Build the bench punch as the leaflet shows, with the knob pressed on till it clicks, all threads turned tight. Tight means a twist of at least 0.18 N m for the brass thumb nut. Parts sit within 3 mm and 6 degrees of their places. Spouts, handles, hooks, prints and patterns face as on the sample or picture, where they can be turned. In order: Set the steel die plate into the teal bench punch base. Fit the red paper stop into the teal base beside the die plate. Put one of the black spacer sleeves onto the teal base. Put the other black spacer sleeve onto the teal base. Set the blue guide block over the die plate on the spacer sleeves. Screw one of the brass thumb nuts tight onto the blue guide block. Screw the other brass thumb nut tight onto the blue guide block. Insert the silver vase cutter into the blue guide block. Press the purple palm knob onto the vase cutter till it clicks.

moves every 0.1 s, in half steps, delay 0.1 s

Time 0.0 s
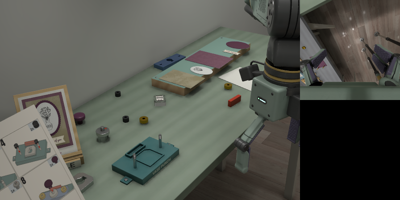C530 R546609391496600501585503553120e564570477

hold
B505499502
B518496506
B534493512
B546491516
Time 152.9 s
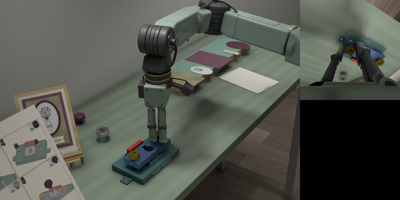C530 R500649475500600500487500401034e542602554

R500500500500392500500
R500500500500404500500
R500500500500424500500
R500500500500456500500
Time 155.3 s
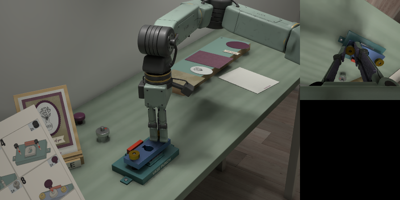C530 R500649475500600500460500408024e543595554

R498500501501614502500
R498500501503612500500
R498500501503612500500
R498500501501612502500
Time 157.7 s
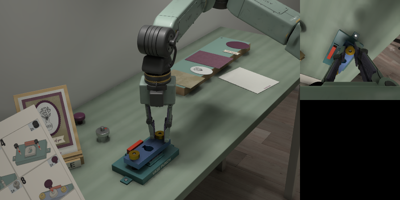C530 R500649475500600500599500488024e547579552

hold
R500500500500500500510
hold
hold
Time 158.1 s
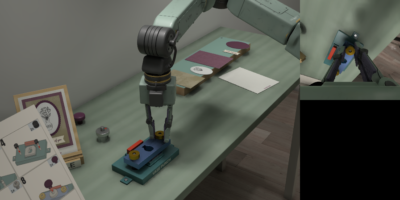C530 R500650475500600500599500486027e547579552

hold
R500500500500484500500
R500500500500460500500
R500500500500432500500
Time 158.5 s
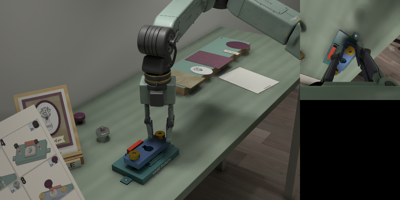C530 R500649475500600500600500494034e547579552

R502500499500410500500
R500500500502398499500
R500500500502394499500
R500500500500388500500e492534506
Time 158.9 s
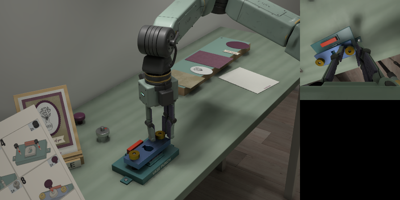C530 R500649475500600501578499563034e545585553

R500500500499390498500
R500500500500390500500
R499500498500390500500
R500500500500390500500
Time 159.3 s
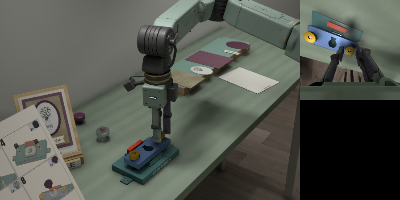C530 R500649475500600500511500599034e544591554

R500500500500390500500
R500500500500390500500
R500502500500392500500e494526499
R500500500500392500500
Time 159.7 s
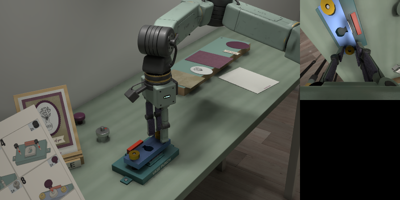C530 R500649475500600500437500578034e543595554

R500500500500392500500
R500500500500392500500
R500502500502392499500
R500500500502390499500
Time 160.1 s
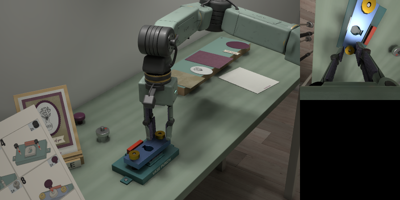C530 R500650475500600500401500511034e542599554

R500498500500392500500e496524501
R500500500499390498500
R500502500499390498500e502490499
R500502500500390500500
